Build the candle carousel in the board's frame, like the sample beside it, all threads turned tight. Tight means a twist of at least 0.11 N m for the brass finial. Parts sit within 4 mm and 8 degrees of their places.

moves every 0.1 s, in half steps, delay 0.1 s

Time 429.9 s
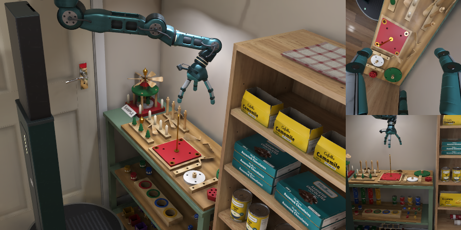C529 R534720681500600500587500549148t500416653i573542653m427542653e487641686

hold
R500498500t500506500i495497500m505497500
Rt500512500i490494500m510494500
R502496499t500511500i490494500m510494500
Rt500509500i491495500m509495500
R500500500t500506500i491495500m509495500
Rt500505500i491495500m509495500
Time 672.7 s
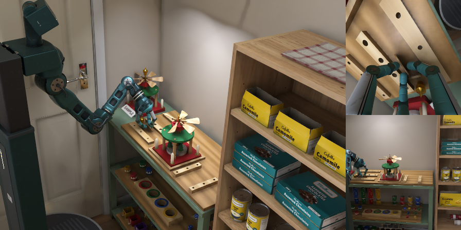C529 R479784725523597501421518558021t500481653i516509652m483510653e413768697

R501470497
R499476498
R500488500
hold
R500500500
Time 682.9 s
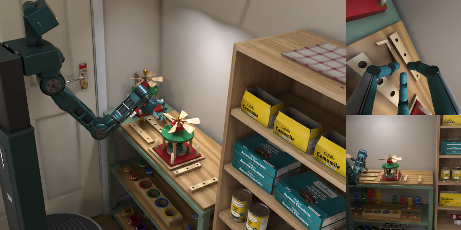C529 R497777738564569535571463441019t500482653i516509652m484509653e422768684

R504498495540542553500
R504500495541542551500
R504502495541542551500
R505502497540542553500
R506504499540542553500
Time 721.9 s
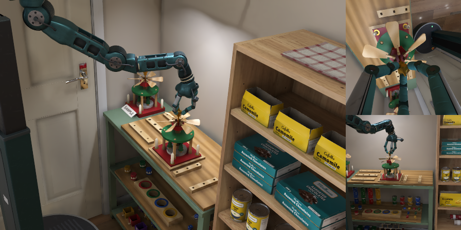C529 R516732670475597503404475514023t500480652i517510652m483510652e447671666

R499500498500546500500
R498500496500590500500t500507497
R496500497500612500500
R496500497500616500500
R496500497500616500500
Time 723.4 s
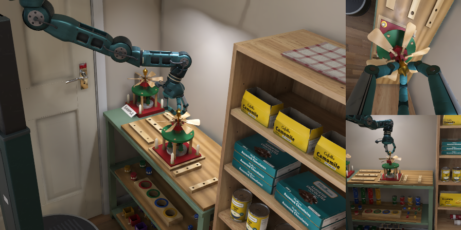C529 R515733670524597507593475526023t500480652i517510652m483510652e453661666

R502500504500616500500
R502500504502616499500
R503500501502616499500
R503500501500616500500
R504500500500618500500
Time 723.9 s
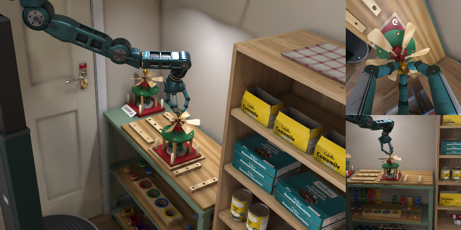C529 R515733670518597482570475433023t500480652i517510652m483510652e452662665

R504500500499618498500
R504500500499616498500
R504500498499616498500
R504500498502616499500
R503500496500616500500
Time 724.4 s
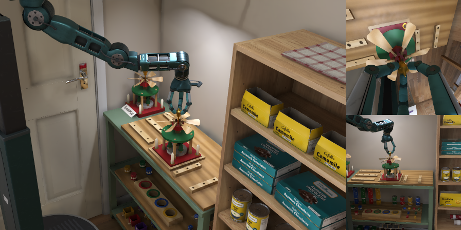C529 R515733671493597475476474406023t500480652i517510652m483510652e450667665

R503500496500616500500m510493494
R501500497499616498500
R501500497499608498500
R501500497499570498500
hold
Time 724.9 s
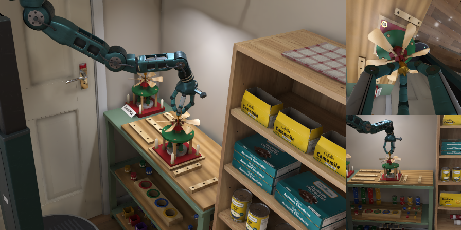C529 R516733670476597492408475469023t500480652i517510652m483510652e447671665

hold
hold
Rt500503499i495497498m505496498
Rt500499500i499500500m500500501
Ri501500500m499500500
Rt500498500i501501500m499501500
Rt500498500i502501500m498501499
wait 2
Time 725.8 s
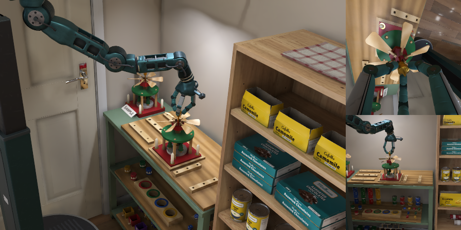C529 R516733670476597493407475473028t500477652i519511652m480511652e447671665

Ri501501500
R498500501501478502500t500499500i502501500m499501500
R497500504501436502500
R497500504500404500500t500499500
R497500504500392500500t500499500
R498498501500392500500
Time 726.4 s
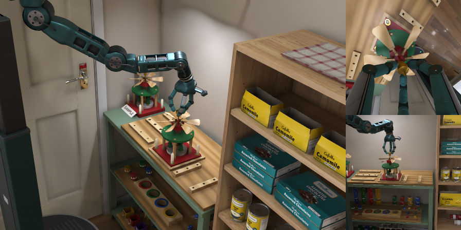C529 R515733670480597484424475440032t500476652i521512652m479512652e447670665

R498498501500392500500
R498500501500392500500
R496500500500390500500
R496500500501392502500
R497498499501394502500
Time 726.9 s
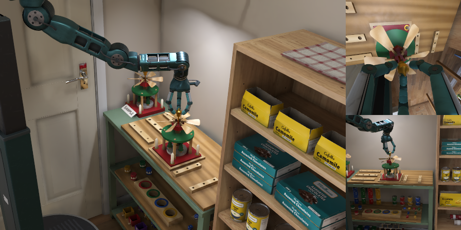C529 R515733670502597474508474404032t500476652i521512652m479512652e449667665

R497498499500392500500
R496500497500392500500
R496500497501392502500
R499498498501392502500
R499498498500392500500
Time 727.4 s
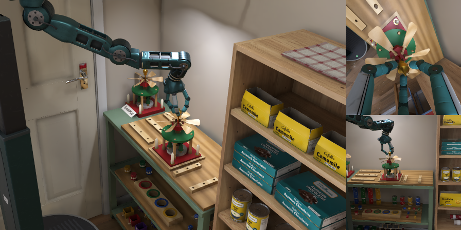C529 R515733670522597487584475452032t500475652i521512652m479512652e452662665

R499500498500392500500
R501500497500392500500
R501500497500390500500
R501500497500392500500
R502500499498392501500
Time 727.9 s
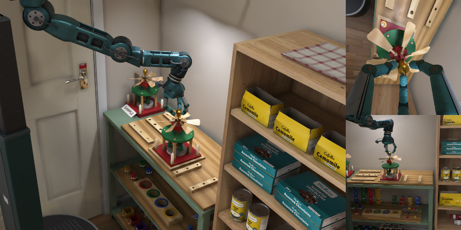C529 R515733670523597512587475543032t500475652i521512652m479512652e453661666

R502500499498392501500
R503500501500392500500
R503500501500392500500
R503500501500392500500
R503500501500392500500
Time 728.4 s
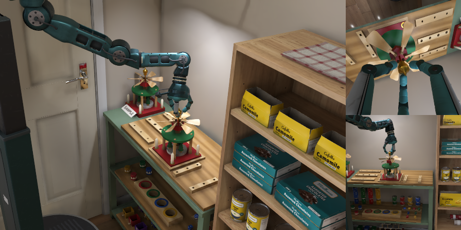C529 R515733670503597525513475596032t500475652i521512652m479512652e451665667

R503500501500392500500
R502500504500392500500
R504500503501390497500
R501500502502392499500i498499499m501500500
R501500502500392500500t500504499i494497498m505497499
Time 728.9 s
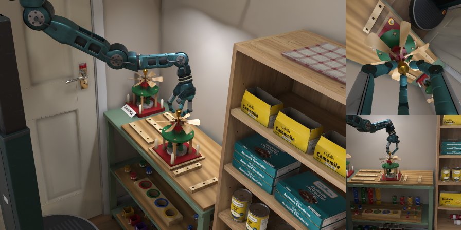C529 R516732670481597517428475564032t500475652i521512652m479512652e448669666

R501500502499414498500t500504500i496498500m503498500
R500500500499456498500m503498501
Rt500503501i502501501m502499501
Rt500501500i498499499m502499499
Rt500504498i493496497m506497497
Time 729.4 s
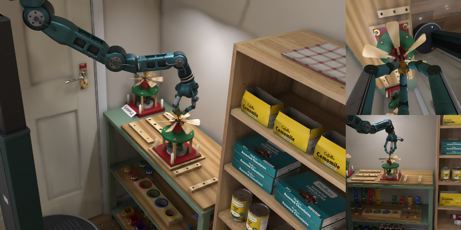C529 R516732670475597503404475513026t500479652i519511653m482511653e447671666

Rt500507496i489494495m510494494
R499500498500526500500
R498500496500570500500t500504498i494497497m506496497
R498500496500604500500
R498500496500614500500
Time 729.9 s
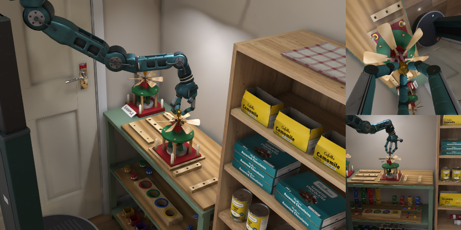C529 R515733670478597511413475543023t500480652i517510652m483510652e447671666

R496500497500616500500t500505498i493496497m508495496
R496500497500616500500t500506497i492495496m509494495
R496500500500618500500t500507497i491495496
R496500500500618500500m509494495
R496498500500616500500
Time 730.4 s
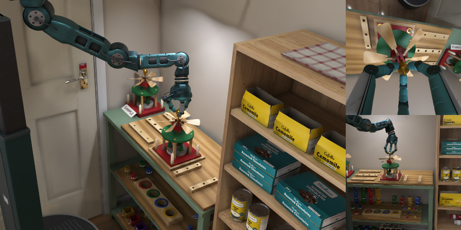C529 R515733670499597525494475597023t500480651i517510652m483510651e449667667

R496498502501616502500
R496500502501616502500
R496498502500616500500
R497498504500616500500
R499500503500616500500
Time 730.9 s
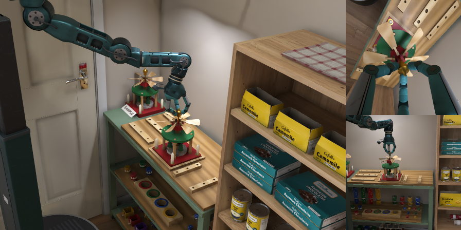C529 R515733670521597514581475554023t500480651i517510652m483510651e452662667

R499498503500616500500
R500498504500616500500
R501500502500592500500
R500498500500548500500
Rt500505498i493496497m507494496
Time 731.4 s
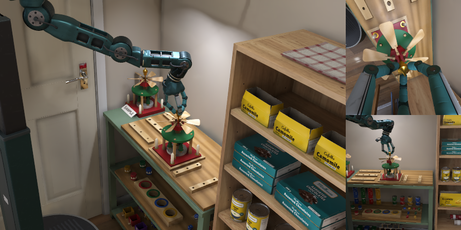C529 R515733670523597491592475468023t500480651i517510652m483510651e453660666

Rt500503499i495497498m506495497
Rm506495497
Rt500504499m506495497
Rm506495497
Rm506495497
Rm506495497
Rm506495497
Rm506495497
Rm506495497
R499498498500508500500m506495497
R502498499500548500500m506495497
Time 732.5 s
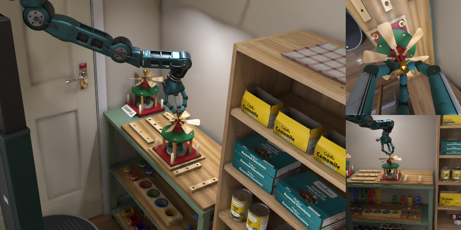C529 R515733670523597491591475467024t500480652i517510652m483510652e453661665

R503500501500590500500m506495497
R504500503499612498500t500505497i494497497m506494496
R503500501499616498500t500506497i492496497m507493496
R504498500501618497500t500507497i491495496m508493495
R504498500502618499500m508493495
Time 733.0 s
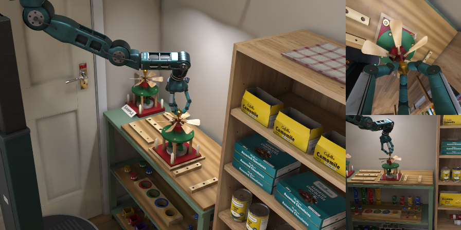C529 R515733670509597476536474410023t500480651i517510652m483510651e451664665

R505498497500618500500m508493495
R505498497499618498500m508493495
R505498497499616498500m508493495
R503498496499618498500m508493495
R502498495499618498500i492495496m508492495
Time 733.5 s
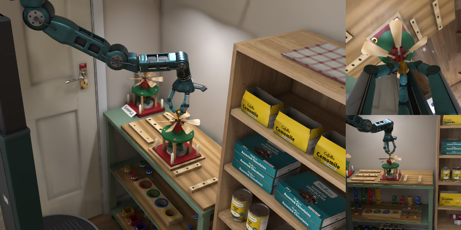C529 R515733670483597480441474424023t500480651i517510652m483510651e449668664

R503500496499610498500m508492495
R503498496499570498500m508492495
R501498497499526498500m508492495
Rt500506498i495497498m507493496
Rt500505498i496497498m506494496
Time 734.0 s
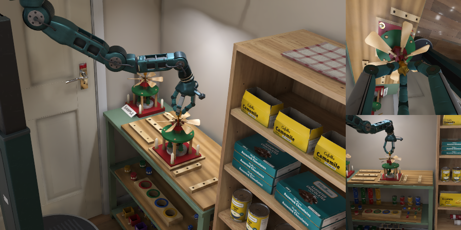C529 R516733670476597493407475474023t500480651i517510652m483510651e447671665

Rt500504498i496498498m505495497
Rt500501499i498499499m502498499
Rt500499500i500500499m499500500
Rt500499500i501500500
R499500498500492500500
R498500501500454500500t500499500m500500499
R496500502501412502500t500499500i501501500
R497500504501388502500t500499500
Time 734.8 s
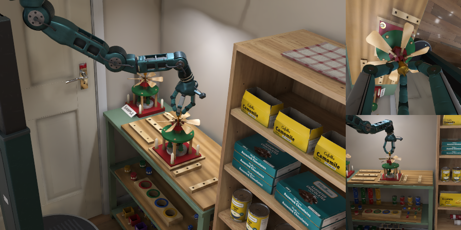C529 R516733670477597490411475462027t500478652i518511652m481511652e447671665

R497500504500384500500
R497500504500382500500
R496498502500382500500
R496498500500384500500
R495500498501384502500
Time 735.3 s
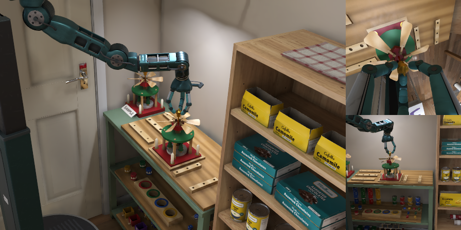C529 R515733670496597474487474404028t500477652i519511652m481511651e449667664

R497500499501384502500
R499500498501384502500
R497500499500384500500
R496498497500384500500
R496498497500384500500
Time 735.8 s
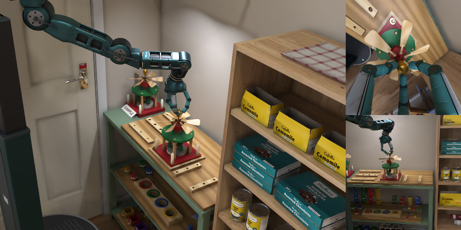C529 R515733670520597484576474441028t500477652i519511652m481511651e452662665

R498498496501384502500t500501500
R499500498501386502500
R501500497500384500500
R502500499500382500500
R502500499498382501500
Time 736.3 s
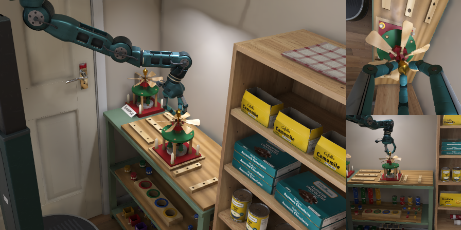C529 R515733670523597510590475536028t500478652i520511652m481511651e452661666

R504498498498384501500
R502500499500384500500
R502500499500384500500
R503500501499384498500
R504500503499384498500m500500501
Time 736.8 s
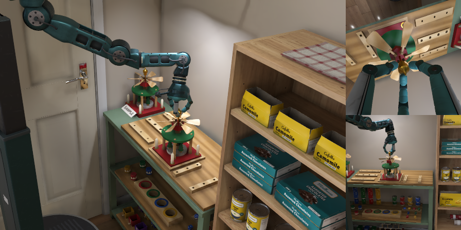C529 R515733670503597525514475596028t500478652i520511652m481511651e450665667

R504502503500384500500
R504500503500384500500i501500500m499500500
R503500501500384500500t500498501m499501501
R501500502500386500500t500502500i496498499m503498499
R501500502500392500500t500501501i499499501m500500501
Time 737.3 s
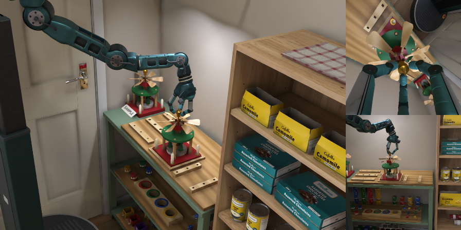C529 R515733670480597515424475559029t500477652i520512652m480511652e448669666

R500500500499430498500t500504500i497498500m503498500
Rt500499500i501500500m499501500
Rt500503498i496498498m504498498
Rt500505498i493496497m507496497
Rt500503499i496498498m504498498
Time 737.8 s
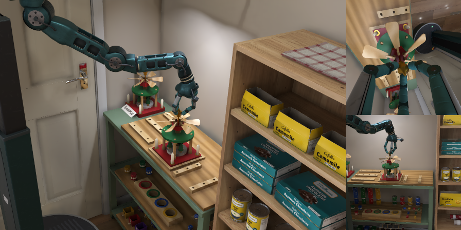C529 R516733670476597503404475514025t500479652i518510652m481511652e447671666

R500498500501508502500t500503499i496498498m505497498
R499500498501546502500t500504499i495497498m506497498
R498500496500588500500t500504498m507496497
R496498497500612500500
R496500497500616500500t500505498i494496497m508496497
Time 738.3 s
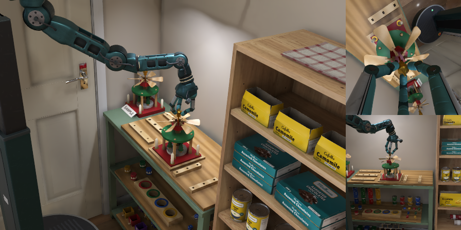C529 R515733670479597513418475552024t500480652i517510652m482510652e448670666

R496500497500616500500t500506498i493496497m509495496
R496498497498616501500t500507498i491495496m510494496
R496498500498616501500m510494495
R496500500500616500500t500506497
R498500501500616500500
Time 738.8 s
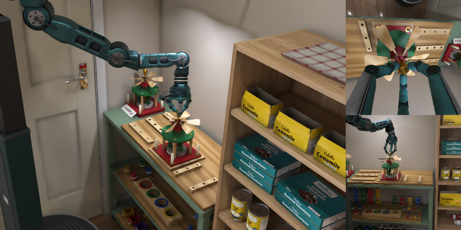C529 R515733670501597525504475597023t500481652i517510652m482510652e450667667

R498498501500618500500
R498498501500616500500
R499500503500616500500
R499498503500616500500
R501498502502616499500
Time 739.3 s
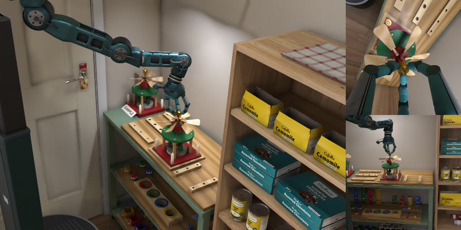C529 R515733670522597511586475545023t500480651i517510652m483510652e452661667

R501500502502616499500
R501498502502618499500
R503498501502618499500
R503500501502618499500
R504500500502618499500
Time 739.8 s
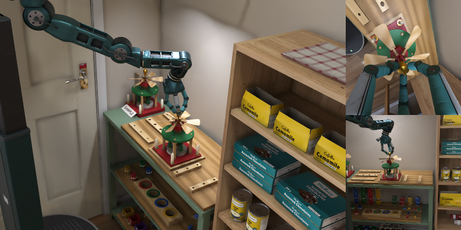C529 R515733670521597486582475449023t500480651i517510652m483510652e452661665

R504500500501618497500
R504500500501616497500
R504500500501616497500
R505500497501618497500
R505500497501618497500
